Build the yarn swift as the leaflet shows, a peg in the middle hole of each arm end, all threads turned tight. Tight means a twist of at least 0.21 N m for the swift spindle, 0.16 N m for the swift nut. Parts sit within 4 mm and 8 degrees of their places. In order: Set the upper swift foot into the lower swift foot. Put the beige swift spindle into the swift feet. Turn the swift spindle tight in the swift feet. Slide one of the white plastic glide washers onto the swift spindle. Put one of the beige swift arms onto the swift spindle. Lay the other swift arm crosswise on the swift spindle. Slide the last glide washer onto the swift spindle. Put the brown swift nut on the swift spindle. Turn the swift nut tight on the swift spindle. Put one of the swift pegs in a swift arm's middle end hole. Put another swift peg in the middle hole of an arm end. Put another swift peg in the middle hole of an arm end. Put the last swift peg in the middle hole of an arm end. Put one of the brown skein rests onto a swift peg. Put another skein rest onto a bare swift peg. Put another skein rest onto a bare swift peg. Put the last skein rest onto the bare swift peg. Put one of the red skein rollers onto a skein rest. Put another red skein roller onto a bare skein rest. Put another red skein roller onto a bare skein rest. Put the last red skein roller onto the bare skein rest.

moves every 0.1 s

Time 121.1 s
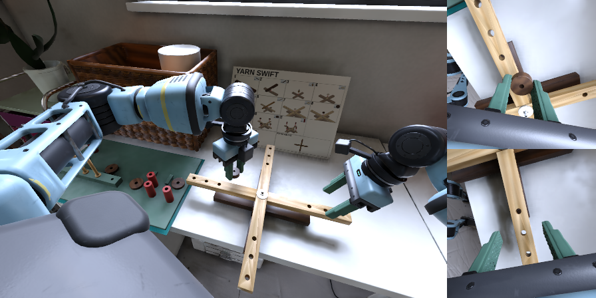C541 R565603318466594511530500595062e599561237 L512602340500600500574500567031e434552343 E539541

L536497482500487500500
L527498486500491499500
L514499492
L504500498
hold
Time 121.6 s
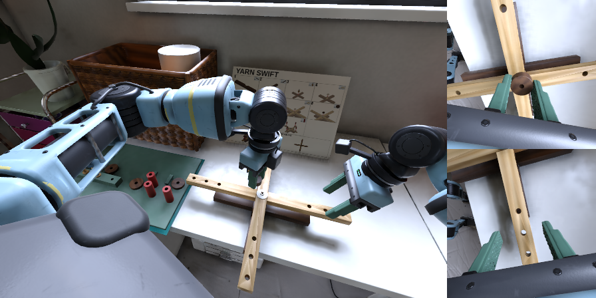C541 R565603318466594511530500595062e599561237 L524601334500600500564500577031e446553343 E539541

hold
R492510501 L505503496e504497500
R484521503 L509506492
R483527504 L511506491
R487530503e493510504 L510506492
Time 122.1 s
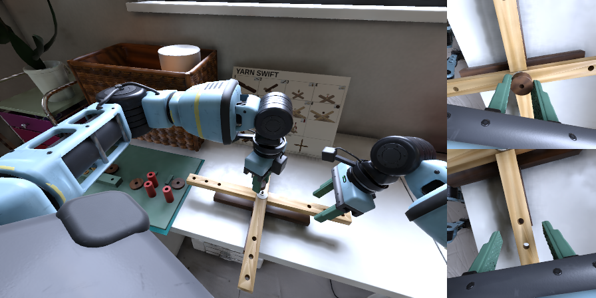C541 R560611319466594511530500595062e596565238 L527603331500600500564500577031e450553343 E539541

R490531502e493511503 L506506495
R492530502 L502506498
R495525501 L500507500
R498519501 L500507500
R499510500 L500504500
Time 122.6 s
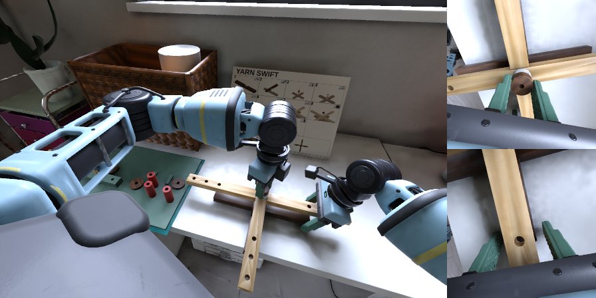C541 R557625320466594511530500595062e592571239 L529606330500600500564500577031e452555342 E539541

R499504500
hold
hold
R500499500500500500460
R500499500500500500460
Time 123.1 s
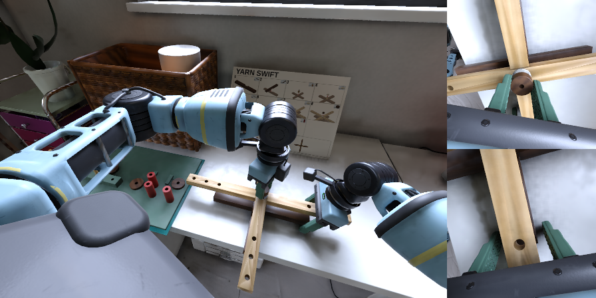C541 R556626320466594511530500595060e592572239 L529606330500600500564500577031e452555342 E539541

R501500500500500500460
R501500500500500500460
R500500500499500500490 L500502500500499500500
R500500500499500500490
R500500500500500500490 L500502500500504500500
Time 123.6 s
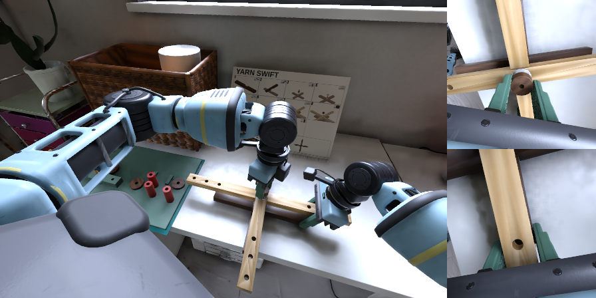C541 R557626320466594511530500595035e592572239 L529606330500600500563500577031e452555342 E539541

L500502500500522500500
L500502500500541500500
L500502501500550500500
L500502501500552500500e499495501
L500502501501552499500
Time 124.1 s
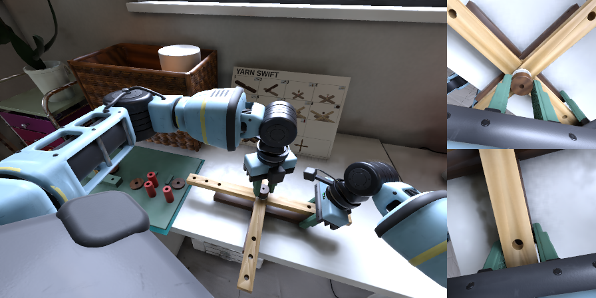C541 R557626320466594511530500595035e592572239 L529606330500600500599500517031e452554343 E539541

L501502501501552499500
L501502501500552500500
L501502501500552499500e500497500
L502502501500553499500
L502502501501553499500
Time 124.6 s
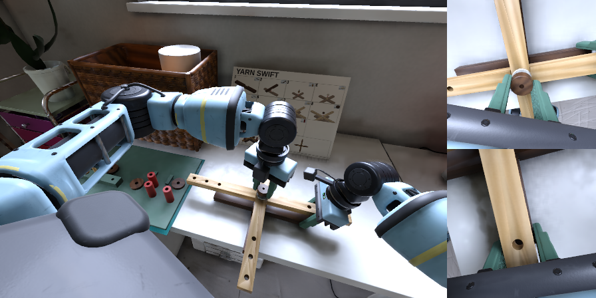C541 R557626320466594511530500595035e592572239 L529607330499600500569500428031e452552343 E539541

L502502500501552499500
L502502500500552499500e501499500
L502502500500553499500
L502502499500553499500
L502502499500552499500e501498500
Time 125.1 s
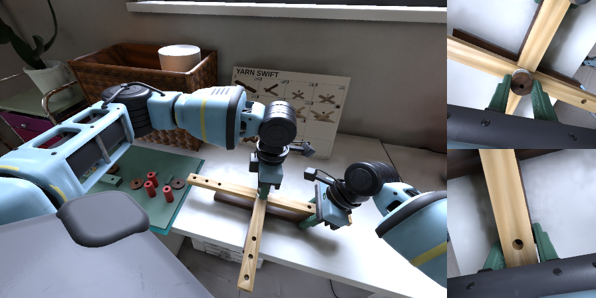C541 R557626320466594511530500595035e592572239 L528607330499600500478500402031e452552343 E539541

L502502499500552499500
L502502498500553499500
L502502498500552499500e501498500
L502502498500553499500
L501502498500553499500
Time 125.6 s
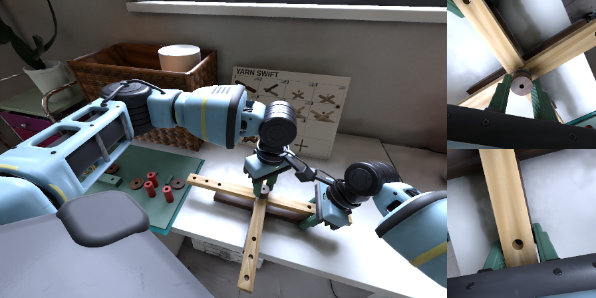C541 R557626320466594511530500595035e592572239 L529607330499600500407500464031e452551343 E539541

L501502498500552499500e500499500
L501502498500553499500
L501502497500553499500
L500502497500553500500e501500500
L500502498499552500500
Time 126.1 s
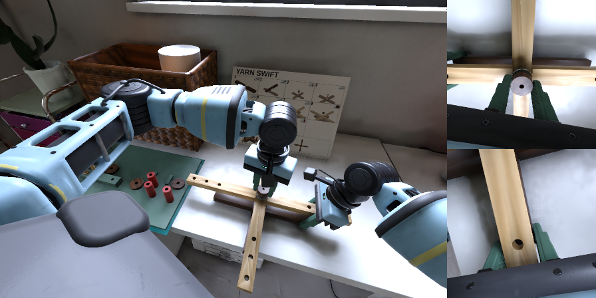C541 R557626320466594511530500595035e592572239 L529607330500600501418499557031e452550343 E539541

L500502498499553500500e501499500
L500502498500553499500
L500502499500549499500
L499502499499530500500
L499502499499511500500
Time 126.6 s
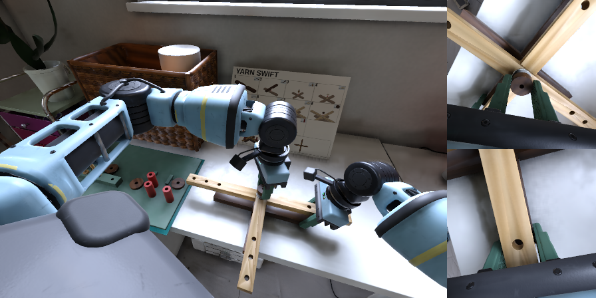C541 R556626320466594511530500595035e592572239 L529607330500600500488500599031e452550343 E539541

hold
hold
L499502499500500501511
hold
hold
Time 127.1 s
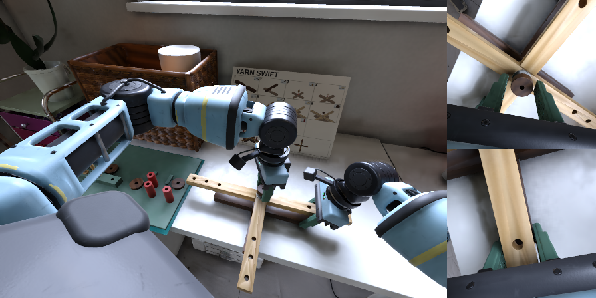C541 R556626320466594511530500595035e592572239 L529607330499600500490499600042e452550343 E539541

hold
L500500500499496499500e500497500
L501500500499478500500
L500500501500459500500
L500500500500451500500
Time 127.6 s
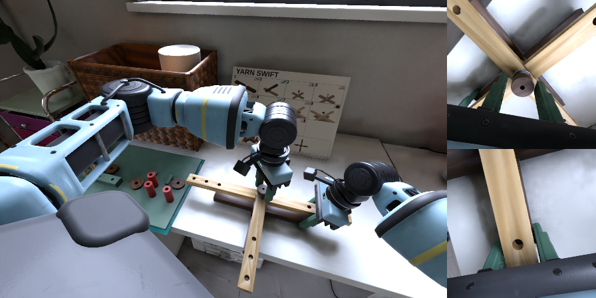C541 R556626320466594511530500595035e592572239 L529607330500600500459500591042e452550343 E539541

L499500500500449501500e500499500
L500500500500448501500
L501500500500449500500
L500501500500448500500e500502500
L500500500500448500500
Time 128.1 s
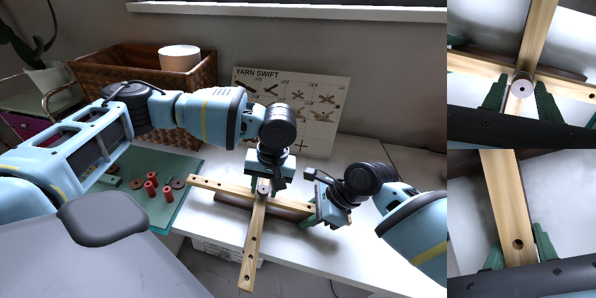C541 R557626320466594511530500595035e592572239 L529607330500600500401500517042e452551343 E539541

L500499500499449500500
L500500500499449500500e500500500
L500500500500448501500
L500500500500449501500
L500500500500449500500e499501500
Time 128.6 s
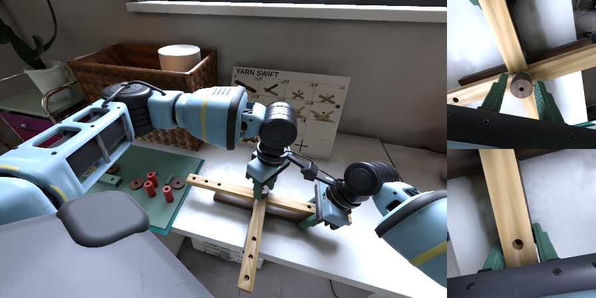C541 R556626320466594511530500595035e592572239 L529607330500600500431500428042e452552343 E539541

L499500500500448500500
L500500500499448500500
L500500500499448500500e500501500
L500500500500448501500
L500500500500449501500
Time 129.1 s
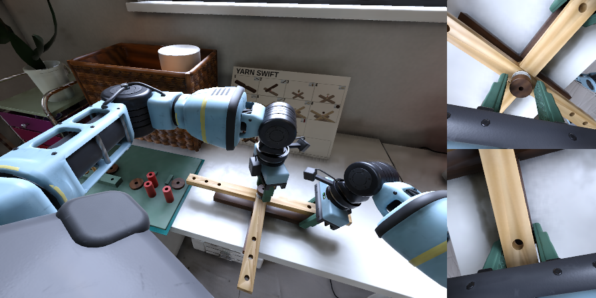C541 R556626320466594511530500595035e592572239 L529607330500600500523500403042e452552343 E539541

L500500500499449500500e499502500
L500500500500449500500
L500500500500449500500
L500500500500448500500e499501500
L500500501500448500500
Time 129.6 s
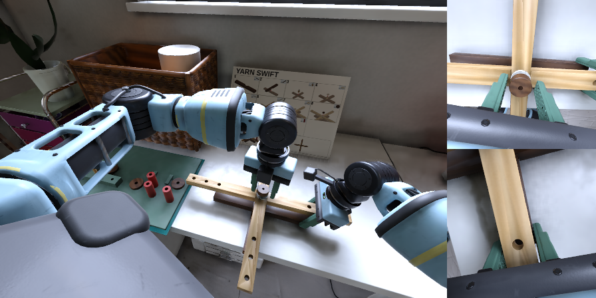C541 R556626320466594511530500595035e592572239 L529607330500600500593500465042e452553342 E539541

L500500500499449500500
L500500500499449500500e499502500
L500500500500449500500
L500500500500448500500
L500501500500452500500e499501500
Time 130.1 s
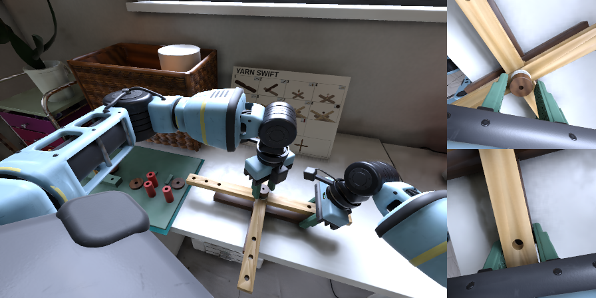C541 R556626320466594511530500595035e592572239 L529607330500600500582500558042e452555342 E539541

L500500500500470500500
hold
hold
hold
L500500500500500500460
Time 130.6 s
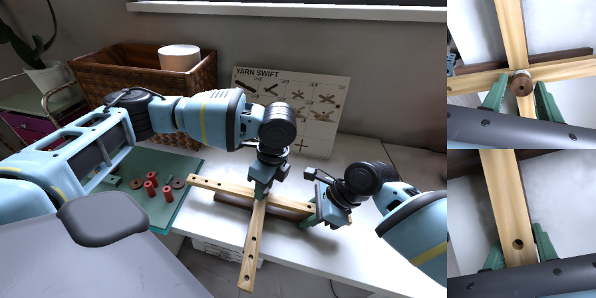C541 R556626320466594511530500595035e592572239 L529607330500600500564500577042e452555342 E539541

L500500500500500500460
L500500500500500500464
hold
L500500500500512500500
L500500500500533500500
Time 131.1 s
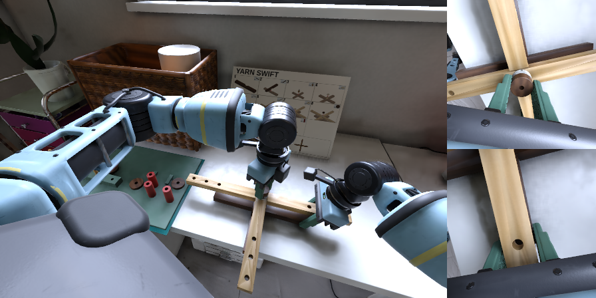C541 R556626320466594511530500595035e592572239 L529607330500600500574500568031e452555342 E539541

L500500500500547500500
L500500500500551500500e501497500
L500500501500552500500
L501500501500552500500
L501500500501551499500e499495501
